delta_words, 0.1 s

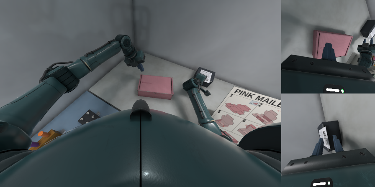R 428 489 435, 75 42 52, -24 90 -38, 32. L 9 418 474, 45 89 9, 88 -43 -18, 0. Base. Head 0 56. Camera 569, 0 83 56, 100 0 0

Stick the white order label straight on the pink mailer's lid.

R right 10 away 8 close 32 L right 0 B500500500
